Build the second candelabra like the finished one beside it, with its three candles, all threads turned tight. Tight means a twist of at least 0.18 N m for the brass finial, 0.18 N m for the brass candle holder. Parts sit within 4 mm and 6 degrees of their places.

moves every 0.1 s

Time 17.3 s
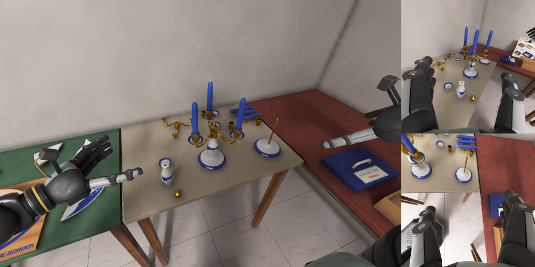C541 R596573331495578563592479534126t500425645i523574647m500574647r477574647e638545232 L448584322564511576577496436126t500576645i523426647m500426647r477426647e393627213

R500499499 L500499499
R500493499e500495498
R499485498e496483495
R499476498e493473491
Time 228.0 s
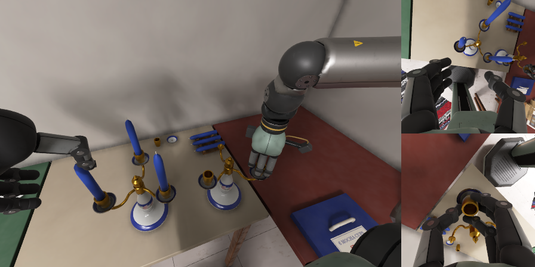C541 R544603330501600500456500410023t500483643i523513646m500524646r477494641e611519306 L447555287501594535589483542064t500542645i523460647m500460647r477460647e383492219

R500499500500527500500
R500499500500527500500
R500499500501527500500
R499499500501527500500
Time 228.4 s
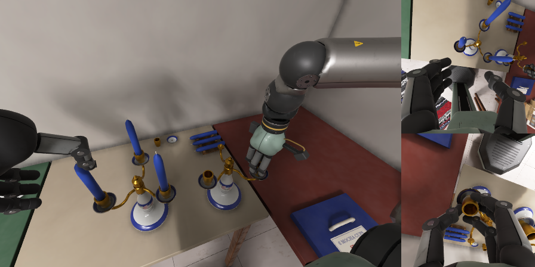C541 R545603330501600500424501435023t500483643i523513646m500524646r477494641e612519306 L447555287501594535589483542064t500542645i523460647m500460647r477460647e383492219

R499499500500527500500e500499500
R499499500500528500500
R499498500501527500500
R499498500501527500500
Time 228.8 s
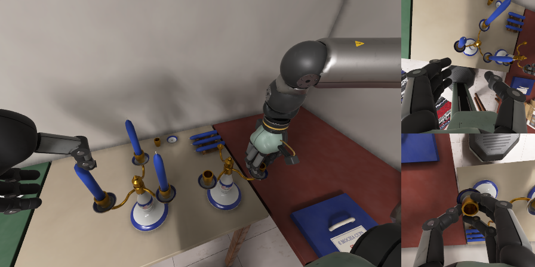C541 R545603330501600500404501471023t500483643i523513646m500524646r477494641e612520306 L447555287501594535589483542064t500542645i523460647m500460647r477460647e383492219

R500499499500528500500e501500499
R500499499500528500500
R499498499501527500500
R499498499501527500500t500521490i500486494m500483495
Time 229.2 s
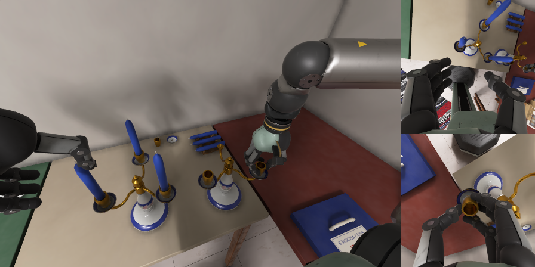C541 R546603330500600500401501512023t500483643i523513646m500524646r477494641e613521305 L447555287501594535589483542064t500542645i523460647m500460647r477460647e383492219

R500499499500528500500
R500499500500526500500e500499500
R499499499500499500500
hold
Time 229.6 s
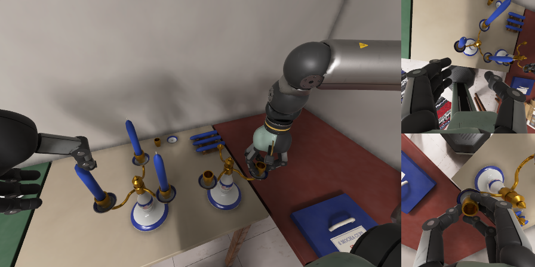C541 R546603330500600499404500528023t500483643i523513646m500524646r477494641e614522305 L447555287501594535589483542064t500542645i523460647m500460647r477460647e383492219

hold
hold
hold
R499499498500509500500
R499499498500519500500
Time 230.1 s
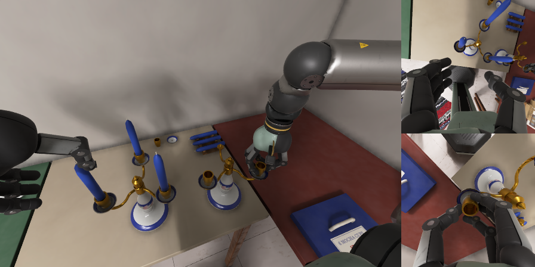C541 R546603330500600499405500532023t500483643i523513646m500524646r477494641e614522305 L447555287501594535589483542064t500542645i523460647m500460647r477460647e383492219

R499499498500523500500
R499499498500522499500
R499499498500514499500
R499499499i500488495m500482494
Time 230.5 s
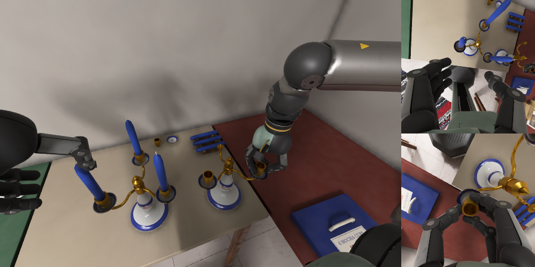C541 R547603329500600499418501558023t500483643i523512646m500524646r477494641e614523305 L447555287501594535589483542064t500542645i523460647m500460647r477460647e383492219

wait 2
Rt500511496i500494498m500490498
R499499499500500500500t500499500i500499500m500499500
Ri500501500m500501500r500501500
hold
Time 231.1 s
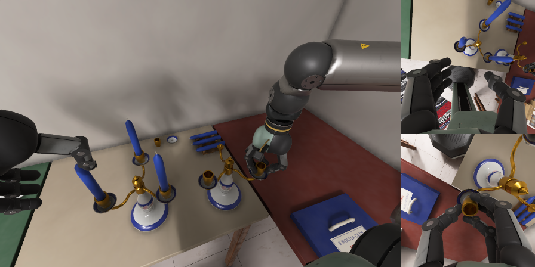C541 R546603329500600499418501558027t500481644i523512646m500525647r477494641e614523305 L447555287501594535589483542064t500542645i523460647m500460647r477460647e383492219

Rt500500499i500501500m500501500r500502501
Ri500502500m500501500
Rt500496500i500507500m500505500r500506501
Rt500490501i500515500m500508500r500517503
R500499500501501500500t500488501i500516500m500506500r500520504
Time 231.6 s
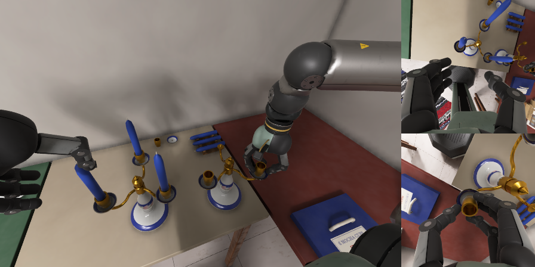C541 R546603329500600499419501558038t500475644i523521646m500531647r477505643e614523305 L447555287501594535589483542064t500542645i523460647m500460647r477460647e383492219

Rt500493501i500509501m500503500r500522504
R500499498500500500500t500498501i500502501m500499500r500517503
R500499498t500501501
R500498499t500502500m500497500r500506501
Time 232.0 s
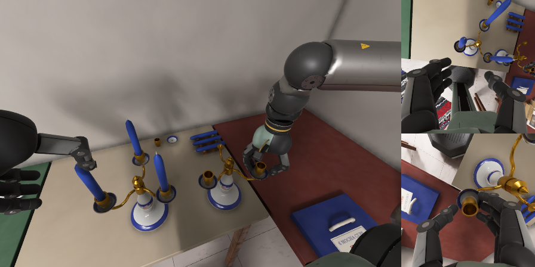C541 R546603329500600500419500558043t500471645i523527647m500532647r477524647e614523305 L447555287501594535589483542064t500542645i523460647m500460647r477460647e383492219

R500492499m500497500
R500484499m500497500e499490494
R500479499501497501500m500497500r500501500e499485490
R499477499502491501500m500497500e499485490
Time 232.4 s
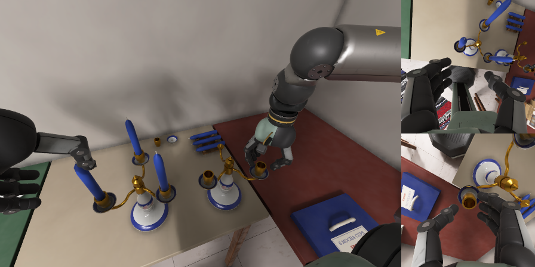C541 R547596329499600501417499556039t500472645i523526647m500528647r477525647e614519302 L447555287501594535589483542064t500542645i523460647m500460647r477460647e384492219

R496474501505481501500e500487491
R493473503507472501500m500498500e500488491
R488476507509468501500e497488493
R483479512511466501500e494488496
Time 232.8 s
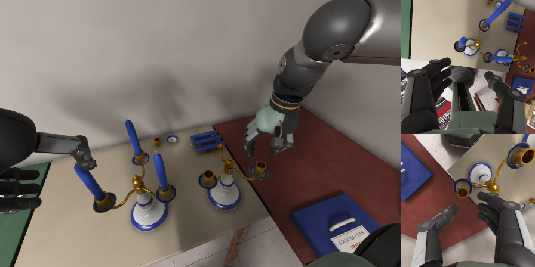C541 R543585332496599511402494517036t500472645i523526647m500526647r477526647e614513299 L447555287501594535589483542064t500542645i523460647m500460647r477460647e383492219

R476485517512466499500
R471491521512467498500
R468498523512468497500
R466501525512470497500
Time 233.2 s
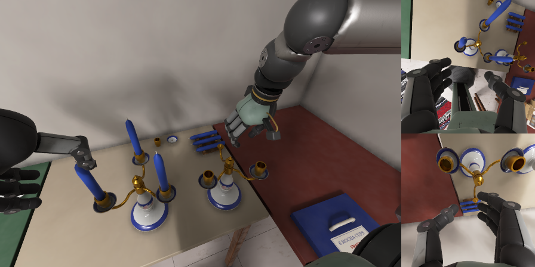C541 R530583342491597524406499467036t500472645i523526647m500526647r477526647e608508302 L447555287501594535589483542064t500542645i523460647m500460647r477460647e384492219

R465504525512472496500e474489515
R464507526512472495500e471489516
R465510525511472494500e471494517
R466513525510471494500e471498518
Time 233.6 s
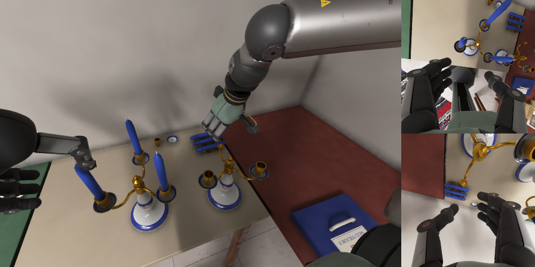C541 R514586354486593534428514432036t500472645i523526647m500526647r477526647e595504309 L447555287501594535589483542064t500542645i523460647m500460647r477460647e384492219

R471518525509472493500e475507522
R475525526508473492500e478517526
R482535526507476493500e481521525
R488540526506480494500e487526523
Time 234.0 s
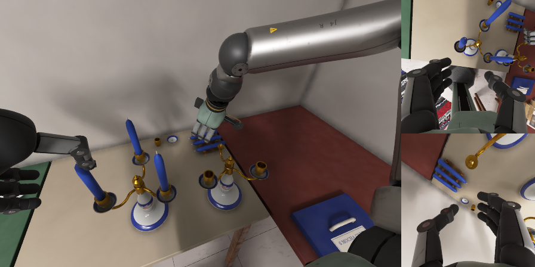C541 R504599366483591538461529412036t500472645i523526647m500526647r477526647e585509318 L447555287501594535589483542064t500542645i523460647m500460647r477460647e384492219

R491542526505485495500e489533525
R491542527504490497500e488539525
R486539529503493498500e482533522
R482535530502495498500e474525518
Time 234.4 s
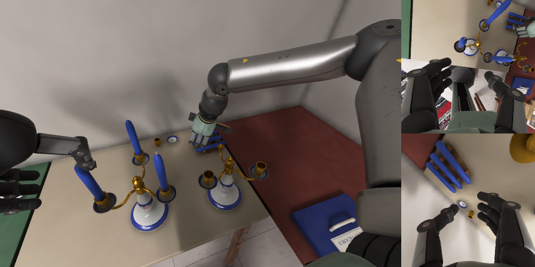C541 R498616378481590539477534409036t500472645i523526647m500526647r477526647e578523328 L447555286501594535589483542064t500542645i523460647m500460647r477460647e384492219

R482525525e474516513
R484518519501499500500
R488509513
R493505508
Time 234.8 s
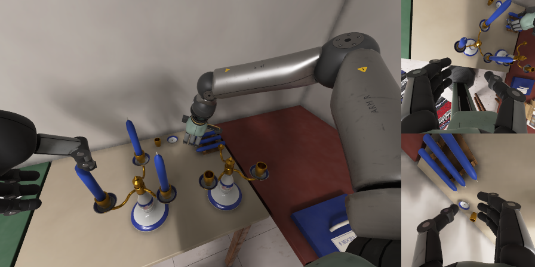C541 R491624386481590539479535409036t500472645i523526647m500526647r477526647e569529333 L447555286501594535589483542064t500542645i523460647m500460647r477460647e384492219

R496503505
R497502503
R498501501
hold
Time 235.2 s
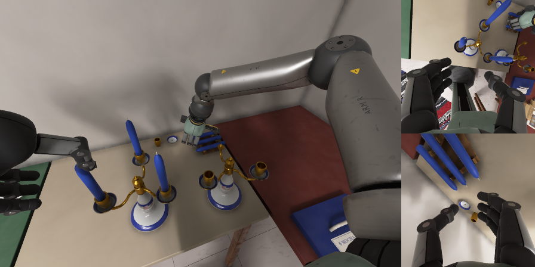C541 R490625388481590539478535409036t500472645i523526647m500526647r477526647e567530333 L447555286501594535589483542064t500542645i523460647m500460647r477460647e384492219

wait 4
R501499499
hold
hold
hold
B503502500
B513506500
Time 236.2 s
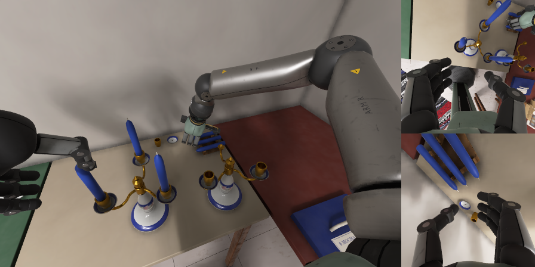C541 R490624388481590540478536409036t500472645i523526647m500526647r477526647e567530334 L447555286501594535589483542064t500542645i523460647m500460647r477460647e384492219

B526512501
B537517501
R497502503 B544521501
B544522501
